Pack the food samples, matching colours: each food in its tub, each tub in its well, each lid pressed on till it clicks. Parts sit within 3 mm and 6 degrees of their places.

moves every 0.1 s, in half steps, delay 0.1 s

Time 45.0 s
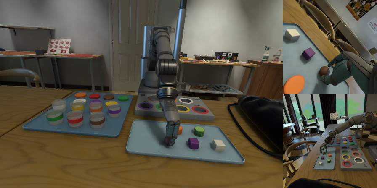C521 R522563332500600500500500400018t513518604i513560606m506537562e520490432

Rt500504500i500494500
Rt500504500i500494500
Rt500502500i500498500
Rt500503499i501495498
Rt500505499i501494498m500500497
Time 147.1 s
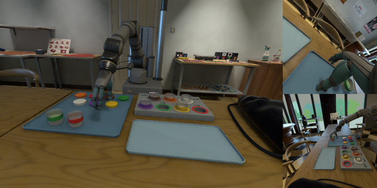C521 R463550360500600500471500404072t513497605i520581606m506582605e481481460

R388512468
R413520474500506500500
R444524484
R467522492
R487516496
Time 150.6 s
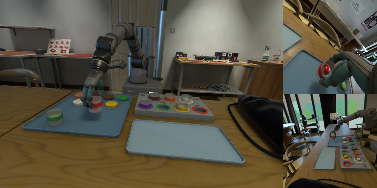C521 R461548358500600500466500406045t513511605i520568605m506569605e479484458

R642492536
R642496536
R642498536
R642500536
R642498538
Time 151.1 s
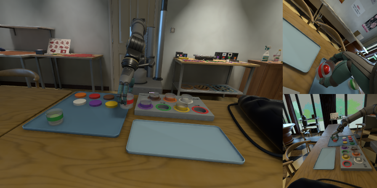C521 R488547365500600499467499406045t513511605i520568605m506568605e492476465

R642500538
R642500536
R642500536
R642498536
R640498535
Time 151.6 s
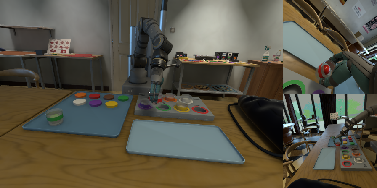C521 R516547371500600500467500406045t513511605i520568605m506568605e503474469

R642500536
R642500536500498500500
R642500536
R640500535t501511499
R634506534
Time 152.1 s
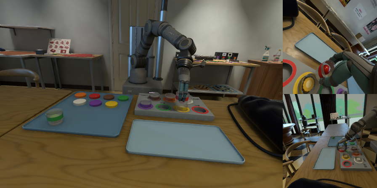C521 R544547377499600500468500405045t513511605i520568605m506568605e513477469

R624516533
R595532525
R564544518
R533544510
R515534505
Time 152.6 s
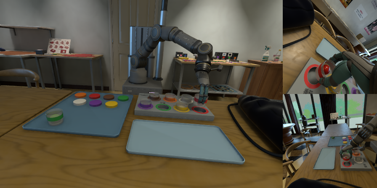C521 R565552382499600500468500405045t513510605i520568605m506568605e523483467

hold
R500510500
hold
hold
hold
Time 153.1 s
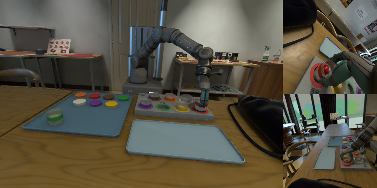C521 R566556382500600500468500405045t513510605i520568605m506568605e525485467

R500502502
R500508502
R499520504
R498530502
R498532502
R496528501502500500500
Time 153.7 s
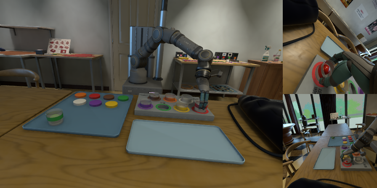C521 R566559383500600500468500405045t513510605i520568605m506568605e525485467

R496518501
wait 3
Rt500506500i499498500m500497500
R498500500500502500500t499500500i500500501m500499500
R498500500500504500500t500499500i500501500m500501500
R498498500t500498500i500502500m500502500
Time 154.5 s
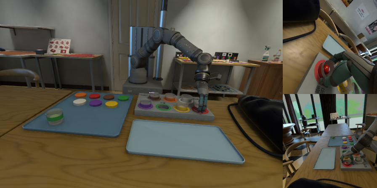C521 R566562383499600500468500405047t513510605i520569606m506569605e526486466

R498486500500504500500t500498500i500502500m500502500
R498470500t500497500i500503500m500503500
R498442500t500492500i500508500m500508500
R490422498t500490500i500510500m500510500
R451434491
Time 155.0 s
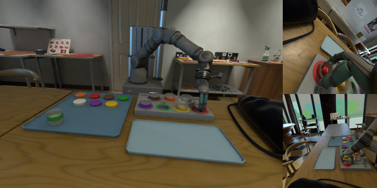C521 R566558383499600500466500406055t513506605i520573606m506573605e526486466

R408458481500502500500
R372482475
R355494470500504500500t500499500
R349498471
R347498470500504500500
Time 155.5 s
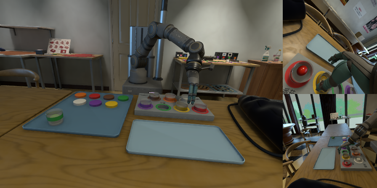C521 R550550380499600500465500406071t513497605i520581606m506581605e517479469

R347498470500504500500
R347498468
R349500469500504500500
R349500469
R349500471500504500500
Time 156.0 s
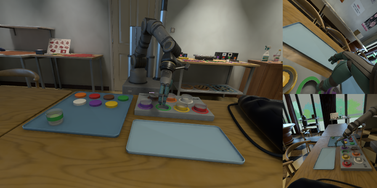C521 R520550375499600500463500407072t513497605i520581606m506581605e507474470

R347498470
R347498470500504500500
R347498470
R349498469498504500500e437514476
R347498468498504500500
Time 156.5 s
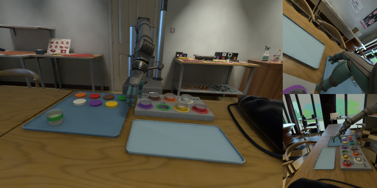C521 R491550369500600501461500408072t513497605i520581606m506581605e497475467

R347500468
R347500470500504500500
R349500471
R349500471500504500500
R349500471
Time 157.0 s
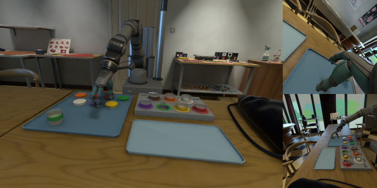C521 R462550364500600501458500409072t513497605i520581606m506581605e484479462

R349500471498504500500
R355500470
R363504473498504500500
R384512477
R409520484
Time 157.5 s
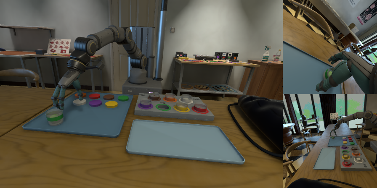C521 R433550358500600500456500410072t513497605i520581606m506581605e470491455

R441524489
R467522494
R484516497
hold
hold
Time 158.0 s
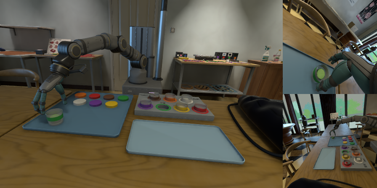C521 R421554356500600500456500410072t513497605i520581606m506581605e463501452

hold
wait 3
R502498500
hold
hold
hold
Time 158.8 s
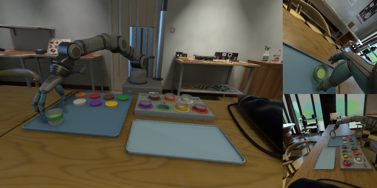C521 R421554356500600500456500410072t513497605i520581606m506581605e463501452

R500510498t500502500m499497500
R498522498t500508500i500494500m499492500
R498538498t500511500i500490500m500488500
R498544498t500511500m500488500
R500540500t500509500i500491499m500495500
R500530500t500503500i500493500m500496500
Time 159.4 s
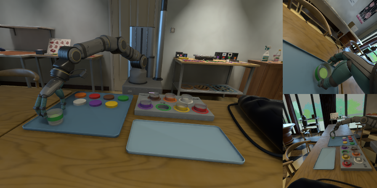C521 R420559356500600500456500410053t513506605i520573606m505570605e463503451

Ri499503500m500498500
R498510500t500505500i499503500m500496499
Rt500509499i499501500m500495499
R500502500
Rt500511499i500496500m500493499
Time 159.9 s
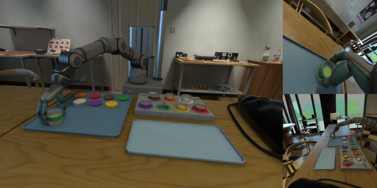C521 R420563356500600500456500410048t513509605i520571606m505568605e463504451

Ri500496500m500491499
Ri500496499
Rt500511499
hold
R500498500
R500490500
R502478500
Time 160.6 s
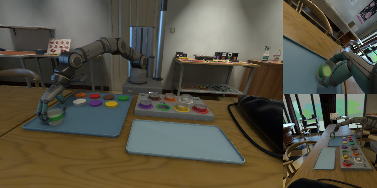C521 R420563356500600500456500410045t513510605i520568605m505568605e463504451

R515454505
R533434510500496500500
R564428520500494500500
R594430529500490500500
R619446538500488500500
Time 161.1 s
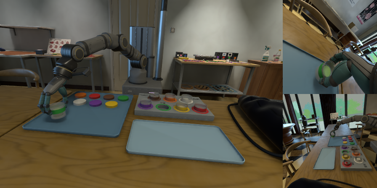C521 R425555357500600500457500410045t513510605i520568605m505568606e465498453

R633460542500486500500
R640476546502486500500
R642486546502484500500
R644494546502484498500
R644498546500484498500
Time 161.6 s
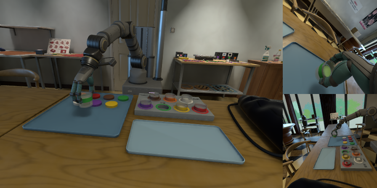C521 R450547364499600499465499406045t513510605i520568605m505568606e477480463

R644500546500484498500
R642500544500484500500
R642500544502484500500
R642500544502486500500
R644500546502486498500
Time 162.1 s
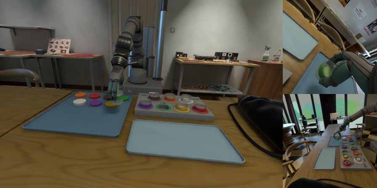C521 R478547372499600499475499403045t513510605i520568605m505568606e488472472

R642500546500486498500
R642500546500484498500
R642500544500484500500
R637506543500484500500
R625516539500486500500
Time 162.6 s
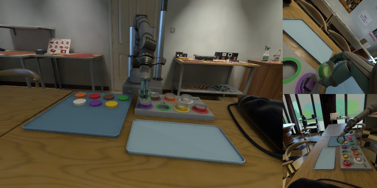C521 R506547380500600500485499401045t513510605i520568605m505568606e496469478

R596530530
R567544520502492498500
R537544511t499511499i500498500m500491498
R517536505
hold
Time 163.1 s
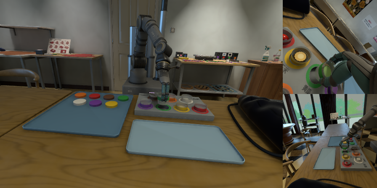C521 R525553386500600500492500400045t513510605i520568605m505568606e501470478

hold
hold
hold
R498500500
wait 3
R498500500
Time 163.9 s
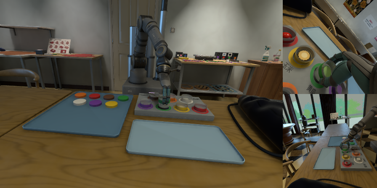C521 R526555386500600500492500400045t513510605i520568605m505568605e501470476

R496500499
hold
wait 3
R500504500497500504500
R500510500499500508500
R500522500
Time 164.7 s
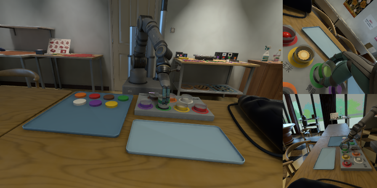C521 R525556386500600500492500400045t513510605i520568605m505568605e501470476

R500532500e507508483
R500534500
R500528500
R498518500
hold
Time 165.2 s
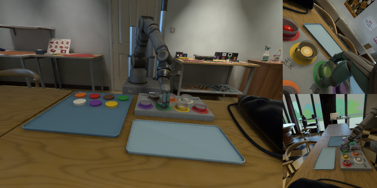C521 R525561386497600500492500400045t513510605i520568605m505568605e503472474

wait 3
Rt500506499i500499500m500495499
R498500500500498500500t499500500i499500500m500499500
R498500500500496500500t500499500i500501500m500501500
Rt500498500i500502500m500502500
R500498500500496500500t500498500i500503500m500502500
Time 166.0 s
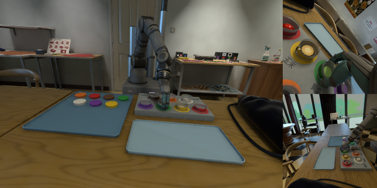C521 R525562386496600500493500400048t513509604i519569605m506569605e503472474

R500492500t500497500i500503500m500503500
R500486500t500492500i500508500m500508500
R498478500t500491500i500509500m500510500
R498474500
R498470500i500504500
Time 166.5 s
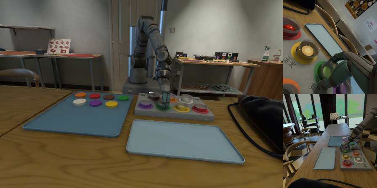C521 R525560386496600500495500400062t513502605i520577605m506576606e502471474

R498468500
R498468500
R496466497496496497500
R492468497494490497500
R485474493491480494500
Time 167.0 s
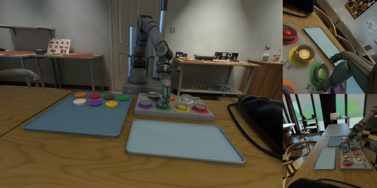C521 R525554386497600499495499400070t513498604i520581605m506580605e501470477

R479478492489470494500
R475484491485464491500
R472488489481460491500
R470490488479458490500
R468492486479458492500
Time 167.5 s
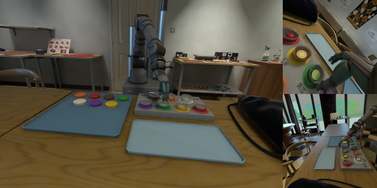C521 R522551384502600492514491401070t513498604i520581605m506580605e495468480

R468492486479458492500
R466488486479458492500
R466482484477458490500
R466478484478458488500
R464480483478458488500
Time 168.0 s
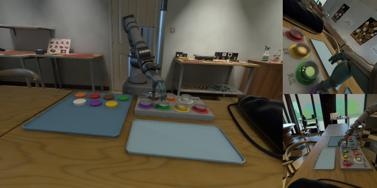C521 R517550382511598481540478411070t513498604i520581605m506580605e475472477

R464484483478458488500
R470494486481464491500
R477502490485474493500
R487510496
R494512497
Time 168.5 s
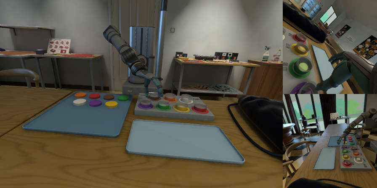C521 R511548379523593473559464428070t513498604i520581605m506580605e450489475

R498518500
R500526500
R500534500
R500540500
R500534500
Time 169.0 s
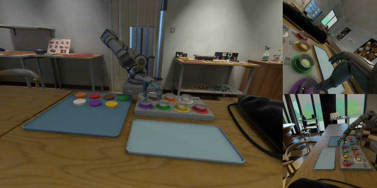C521 R511552379525593472561462430070t513498604i520581605m506580605e447493474

R500524500
hold
R500506500
hold
hold
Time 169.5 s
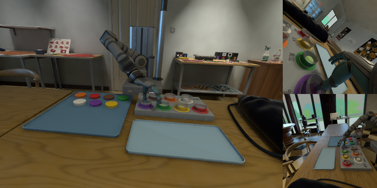C521 R511556379524593472561463430070t513498604i520581605m506580605e446495473

R502504502
Rt500499500
R503504505
R505504507
Rt501498500
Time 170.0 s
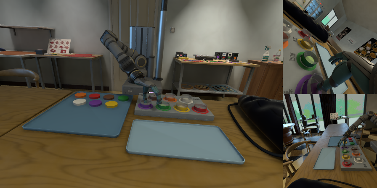C521 R511556379524593472561463430069t511499605i520581605m506580605e446494473

R503502505
R502492502t503497500
R500482500
R500466500
R498456500500500500500t500501500
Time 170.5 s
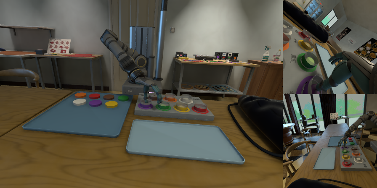C521 R512555380524593472561463430071t513497605i520581605m506580605e447494474

R495464503504500503500
R493482507509500508500t499501500e523468508
R490496512516500515500
R485504518523498520500
R480508523528500525500
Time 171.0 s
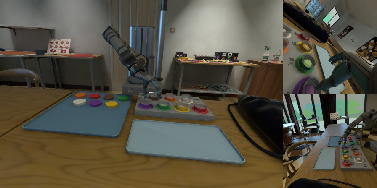C521 R510550382520595477563469429070t513498605i520581605m506580605e450489476

R477508524530500528500
R480508523528500525500
R480506519524500523500
R485504514519500518500
R488502510514500513500
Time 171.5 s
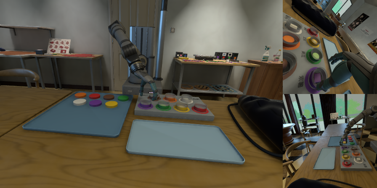C521 R506552386504600495566493425070t513498605i520581605m506580605e459481476

R493502507509500508500
hold
hold
hold
R505494497498502500500
R511490494494506497500
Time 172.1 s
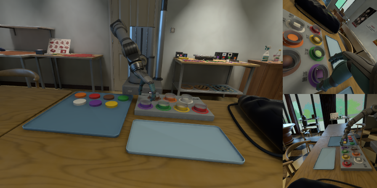C521 R505552388500600500566500425070t513498605i520581605m506580605e462479475

R526486489489512494500
R540486481482520489500
R555488475476528486500
R566488469473532483500
R573490468469534480500
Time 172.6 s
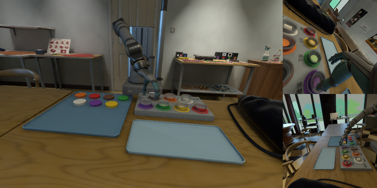C521 R510550385504600491559491420070t513498605i520581605m506580605e465476476

R573488468469534480500
R566490471471532481500
R556490473474528485500
R540496481480520488500
R524504488485514493500
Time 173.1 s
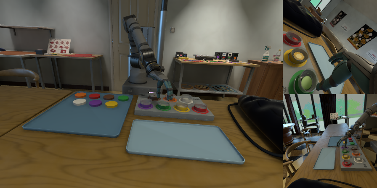C521 R524549378512595471538469413070t513498605i520581605m506580605e481471475

R511516494
R505528497
R500538498
R498542500
R500536500
